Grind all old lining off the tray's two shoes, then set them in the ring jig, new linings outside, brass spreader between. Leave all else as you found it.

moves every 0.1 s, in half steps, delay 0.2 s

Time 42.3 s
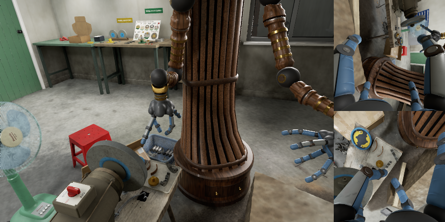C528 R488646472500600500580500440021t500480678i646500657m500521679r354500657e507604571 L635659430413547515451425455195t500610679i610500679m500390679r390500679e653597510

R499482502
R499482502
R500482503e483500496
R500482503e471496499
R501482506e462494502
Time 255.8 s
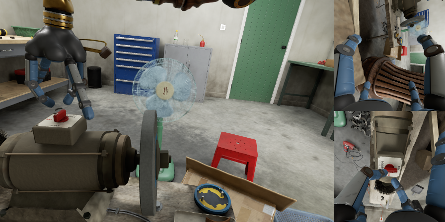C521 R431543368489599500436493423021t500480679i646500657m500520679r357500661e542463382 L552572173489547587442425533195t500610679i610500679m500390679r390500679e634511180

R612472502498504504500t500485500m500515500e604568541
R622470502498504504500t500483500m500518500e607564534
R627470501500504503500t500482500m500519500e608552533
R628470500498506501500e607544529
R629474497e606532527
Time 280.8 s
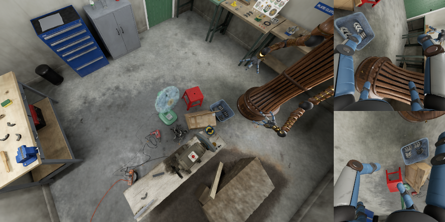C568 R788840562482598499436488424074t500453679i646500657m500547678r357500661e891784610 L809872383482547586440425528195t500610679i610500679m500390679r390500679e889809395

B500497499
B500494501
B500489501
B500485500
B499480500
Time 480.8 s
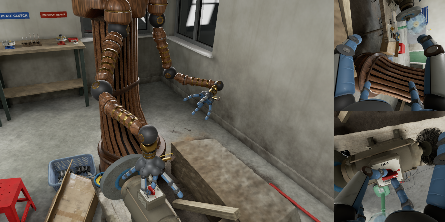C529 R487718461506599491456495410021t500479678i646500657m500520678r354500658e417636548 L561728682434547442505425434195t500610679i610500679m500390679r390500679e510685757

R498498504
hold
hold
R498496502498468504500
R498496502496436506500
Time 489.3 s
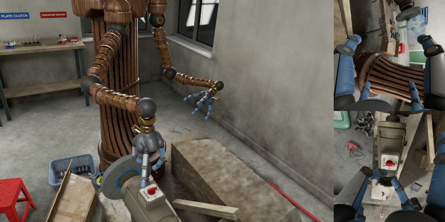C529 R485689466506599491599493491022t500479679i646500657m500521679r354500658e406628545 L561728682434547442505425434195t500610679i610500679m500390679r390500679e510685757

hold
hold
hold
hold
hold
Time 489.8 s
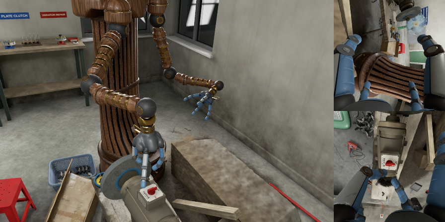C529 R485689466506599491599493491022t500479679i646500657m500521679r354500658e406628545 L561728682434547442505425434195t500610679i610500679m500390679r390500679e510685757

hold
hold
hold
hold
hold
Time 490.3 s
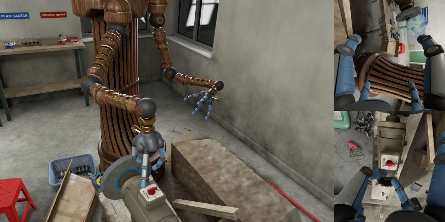C529 R485689466506599491599493491022t500479679i646500657m500521679r354500658e406628545 L561728682434547442505425434195t500610679i610500679m500390679r390500679e510685757

hold
hold
hold
hold
hold
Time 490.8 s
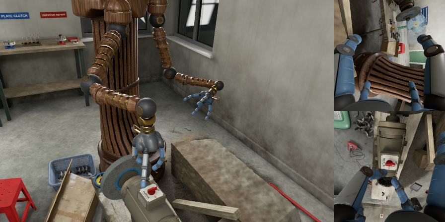C529 R485689466506599491599493491022t500479679i646500657m500521679r354500658e406628545 L561728682434547442505425434195t500610679i610500679m500390679r390500679e510685757

hold
hold
hold
hold
hold
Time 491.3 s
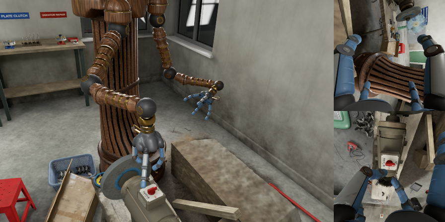C529 R485689466506599491599493491022t500479679i646500657m500521679r354500658e406628545 L561728682434547442505425434195t500610679i610500679m500390679r390500679e510685757

hold
hold
hold
hold
hold
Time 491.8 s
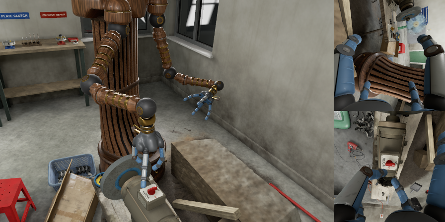C529 R485689466506599491599493491022t500479679i646500657m500521679r354500658e406628545 L561728682434547442505425434195t500610679i610500679m500390679r390500679e510685757

hold
R500492502 L500494502
R500484502e508486498 L500486502e504488500
R498474502e508476498 L498478502e504476500
R498466504e506466500 L498468502e504464502
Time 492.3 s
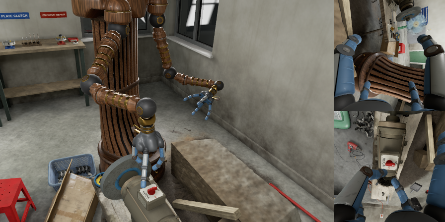C529 R485688466506599491599493491022t500479679i646500657m500521679r354500658e406626545 L562727682434547442505425434195t500610679i610500679m500390679r390500679e510685757

R498460504e506460498 L498460502e504458502
R500450502e506454498 L500452502e504456500
R500444502e506452496 L500446502e502458500
R498448504e506454496 L498450502e504458500
R498452504e506456498 L498454502e504458500
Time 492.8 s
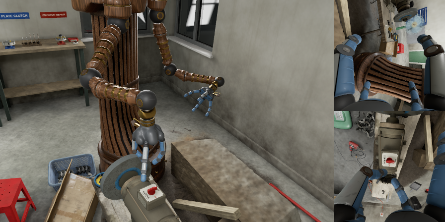C529 R485677466506599491599493491022t500479679i646500657m500521679r354500658e406616545 L561717682434547442505425434195t500610679i610500679m500390679r390500679e510674757

R498458502e508458498 L498460502e504458500
R500458502e508458498 L498460502e504458502
R500458504e506458498 L498458502e504458502
R498458504e506458498 L500460502e506458500
R498456502e506458498 L500458504e506458500
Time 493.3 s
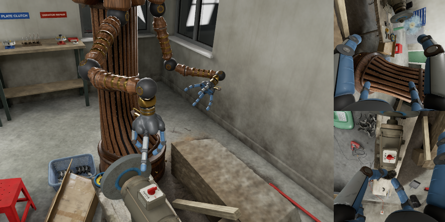C529 R485665466506599491599493491022t500479679i646500657m500521679r354500658e406604545 L561705682434547442505425434195t500610679i610500679m500390679r390500679e509663757

R498456502e508458498 L500458502e504458502
R498458502e508458498 L498460502e504458502
R498458504e508458498 L498460502e504458500
R500454504e506456498 L500456502e504458500
R500456504e508458498 L500458502e506458502
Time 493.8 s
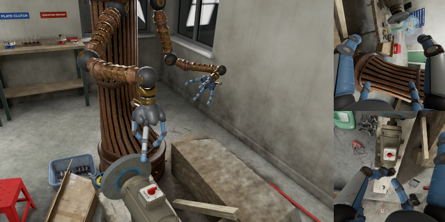C529 R485655466506599491599493491022t500479679i646500657m500521679r354500658e406593545 L561694682434547442505425434195t500610679i610500679m500390679r390500679e509652757

R498456502e508458498 L498460504e504458502
R498456502e508458498 L498458504e504458500
R498456504e506458498 L498458502e504458500
R498460504e508458498 L498460502e506458500
R498458504e508458498 L500460502e506458502
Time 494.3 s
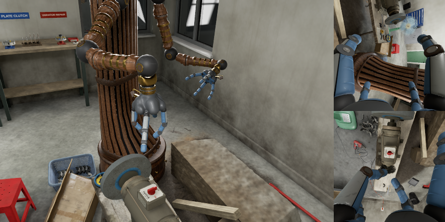C529 R485643466506599491599493491022t500479679i646500657m500521679r354500658e406582545 L561683682434547442505425434195t500610679i610500679m500390679r390500679e509641757

R500456502e508458498 L500458502e506458502
R500456502e508458498 L498458502e504458500
R498456504e508456498 L498458502e504458500
R498460504e506458498 L498462502e506456502
R498468504e508462500 L500470504e506456502
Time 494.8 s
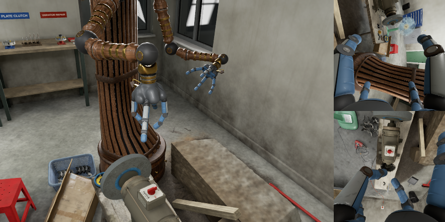C529 R485632466506599491599493491022t500479679i646500657m500521679r354500658e406571545 L561672682434547442505425434195t500610679i610500679m500390679r390500679e509630757

R498478504e510472499 L500480504e506468500
R500488504 L500488502e506484500
R500494502 L498496502
hold
hold
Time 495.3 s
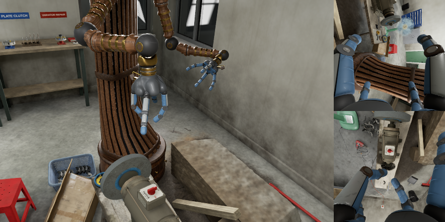C529 R485627466506599491599493491022t500479679i646500657m500521679r354500658e406565545 L561666682434547442505425434195t500610679i610500679m500390679r390500679e510623757

hold
hold
hold
hold
R453490520498530504500t500498500m500502500
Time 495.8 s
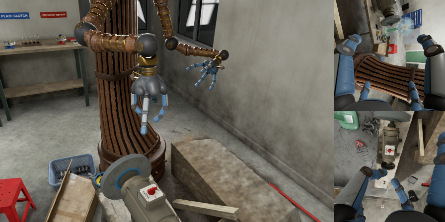C529 R485626466506599491599493491022t500479679i646500657m500521679r354500658e406565545 L561666682434547442505425434195t500610679i610500679m500390679r390500679e509623757

R406484539496562508500t500492500m500508500
R384482546494574508500t500487500m500514500e432540542
R384482548494574506500t500483500m500517500e442542545
R388484548492572506500t500482500m500519500e446540547
R390484544488572509500t500482500m500519500e452538547
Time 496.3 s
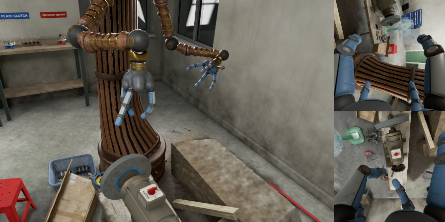C529 R466624473497599487587496450040t500469678i646500657m500529678r354500658e391573554 L561666682434547442505425434195t500610679i610500679m500390679r390500679e509623757

R390486544486574509500t500482500m500520500e457540550
R388486546486574507500t500482500m500519500e459540554
R388484546484572505500t500482500m500519500e463540558
R386484546480570505500t500482500m500519500e455528554
R386484546478570505500t500482500m500519500e432500550
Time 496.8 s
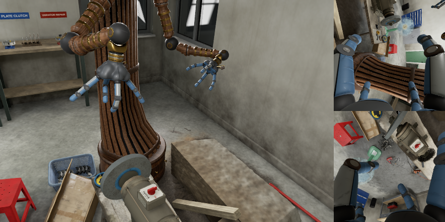C529 R435620484482597482536489407097t500441679i646500657m500557678r354500658e378585570 L561666682434547442505425434195t500610679i610500679m500390679r390500679e510623757

R394484544478566503500t500482500m500519500e424480542
R433488527486542503500t500482500m500519500e451480523
R477496513t500483500m500519500
Rt500483500m500519500
Rt500486500m500516500
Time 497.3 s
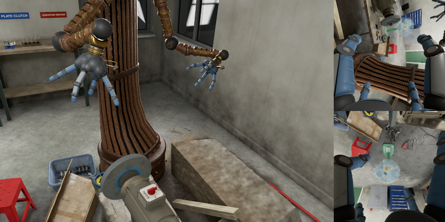C529 R411617493470593478487473405153t500413679i646500657m500586679r354500658e364584580 L561666682434547442505425434195t500610679i610500679m500390679r390500679e510623757

Rt500491500
Rt500495500
hold
hold
hold
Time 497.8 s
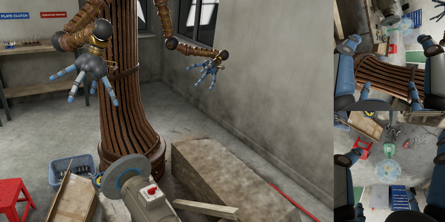C529 R412617493469593479487474404190t500395679i646500657m500605679r354500658e364584580 L561666682434547442505425434195t500610679i610500679m500390679r390500679e510623757

R500498502t500501500
hold
hold
hold
hold
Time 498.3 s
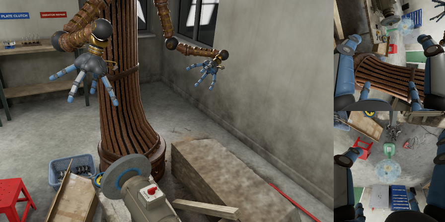C529 R412617493469593479487474404189t500396679i646500657m500605679r354500658e364584580 L561666682434547442505425434195t500610679i610500679m500390679r390500679e510623757

hold
hold
hold
hold
hold
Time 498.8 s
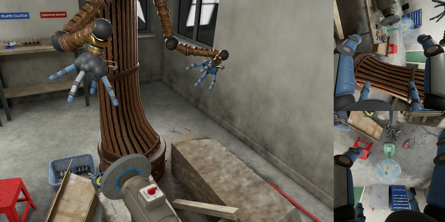C529 R412617493469593479487474404189t500396679i646500657m500605679r354500658e364584580 L561666682434547442505425434195t500610679i610500679m500390679r390500679e510623757

hold
hold
hold
hold
hold
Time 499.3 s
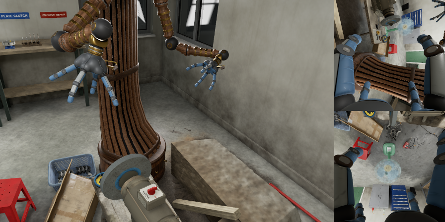C529 R411617493469593479487474404189t500396679i646500657m500605679r354500658e364584580 L561666682434547442505425434195t500610679i610500679m500390679r390500679e510623757

hold
hold
hold
hold
hold
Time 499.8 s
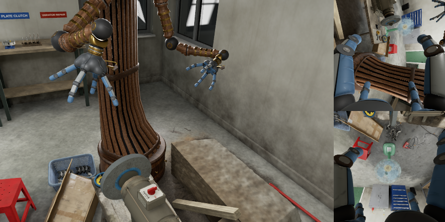C529 R412617493469593479487474404189t500396679i646500657m500605679r354500658e364584580 L561666682434547442505425434195t500610679i610500679m500390679r390500679e510623757

hold
hold
hold
hold
hold
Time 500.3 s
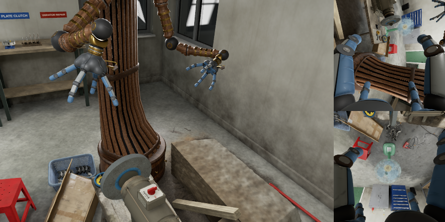C529 R412617493469593479487474404189t500396679i646500657m500605679r354500658e364584580 L561666682434547442505425434195t500610679i610500679m500390679r390500679e510623757

hold
hold
hold
hold
hold
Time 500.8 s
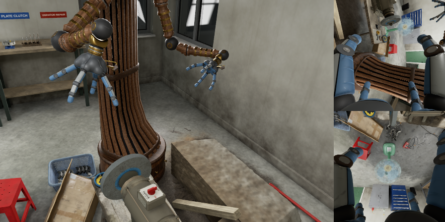C529 R412617493469593479487474404189t500396679i646500657m500605679r354500658e364584580 L561666682434547442505425434195t500610679i610500679m500390679r390500679e510623757

hold
hold
hold
hold
hold
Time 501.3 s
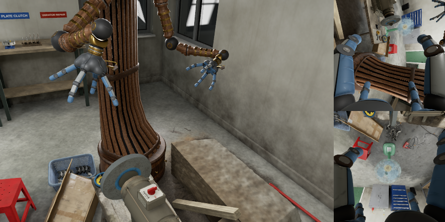C529 R412617493469593479487474404189t500396679i646500657m500605679r354500658e364584580 L561666682434547442505425434195t500610679i610500679m500390679r390500679e510623757

hold
hold
hold
hold
hold
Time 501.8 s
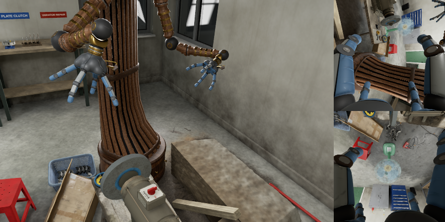C529 R412617493469593479487474404189t500396679i646500657m500605679r354500658e364584580 L561666682434547442505425434195t500610679i610500679m500390679r390500679e510623757

hold
hold
hold
hold
hold
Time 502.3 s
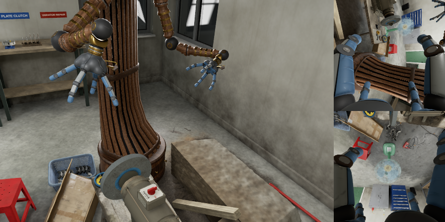C529 R412617493469593479487474404189t500396679i646500657m500605679r354500658e364584580 L561666682434547442505425434195t500610679i610500679m500390679r390500679e510623757

hold
hold
hold
hold
hold
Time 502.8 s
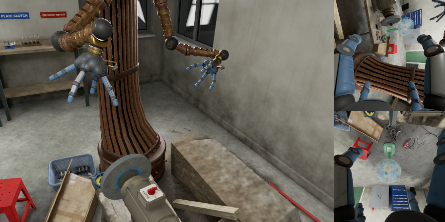C529 R412617493469593479487474404189t500396679i646500657m500605679r354500658e364584580 L561666682434547442505425434195t500610679i610500679m500390679r390500679e510623757

hold
hold
hold
hold
hold
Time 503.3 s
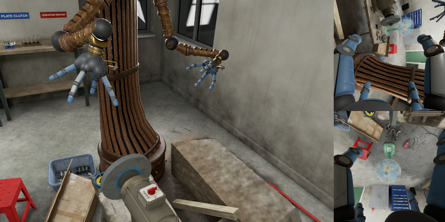C529 R412617493469593479487474404189t500396679i646500657m500605679r354500658e364584580 L561666682434547442505425434195t500610679i610500679m500390679r390500679e510623757

hold
hold
hold
hold
hold
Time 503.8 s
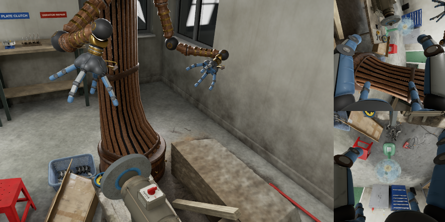C529 R412617493469593479487474404189t500396679i646500657m500605679r354500658e364584580 L561666682434547442505425434195t500610679i610500679m500390679r390500679e510623757

hold
hold
R453518516498518492500
R407540529497534484500e461524568
R388548536497540482500e450518579
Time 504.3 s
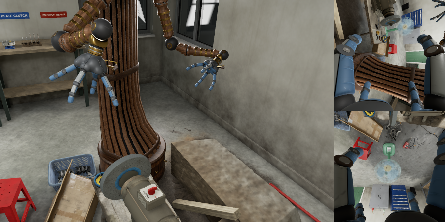C529 R411617493469593479486474405189t500396679i646500657m500605679r354500658e363585583 L561666682434547442505425434195t500610679i610500679m500390679r390500679e510623757

R388546536497542484500e460516574
R392546536499542484500e459506568
R394546534501542486500e469508564
R394546534501542486500e485518561
R396548533501542486500
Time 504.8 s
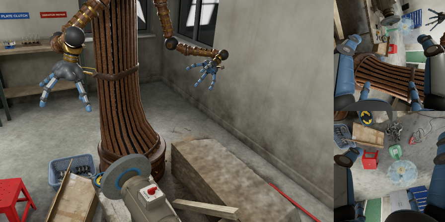C529 R381631503477597487447477419189t500396679i646500657m500605679r354500658e352589603 L561666682434547442505425434195t500610679i610500679m500390679r390500679e510623757

R392546536501542488500
R392546536503542490500
R392546534504542492500
R394546534504542492500
R394546534504542492500
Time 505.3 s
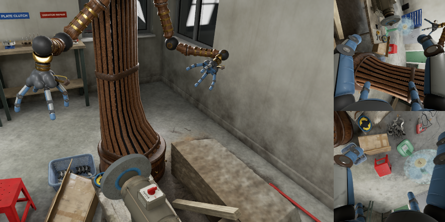C529 R353645512487599497417487446189t500396679i646500657m500605679r354500658e351594616 L561666682434547442505425434195t500610679i610500679m500390679r390500679e510623757

R399542531506538494500
R437526521504524498500
R478506509
hold
hold
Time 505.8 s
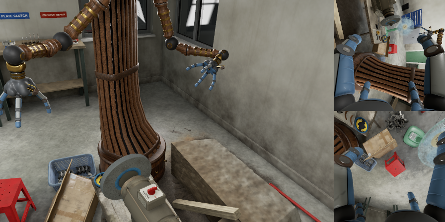C529 R330655518493600505403495474189t500396679i646500657m500605679r354500658e350594618 L561666682434547442505425434195t500610679i610500679m500390679r390500679e510623757

R500498502500470500500
R500498502502440496500
R498498502504430496500
R498498504504430496500
R500498504504430494500
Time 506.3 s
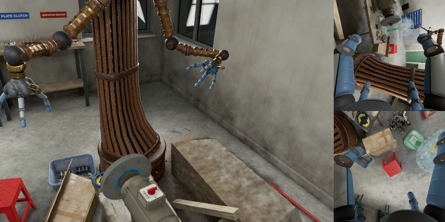C529 R331655518493600503415496448189t500396679i646500657m500605679r354500658e346590620 L561666682434547442505425434195t500610679i610500679m500390679r390500679e510623757

R500496502502430494500e480478503
R500496502502430496500
R500498504502430496500
R498498502502430496500
R498498502502432496500
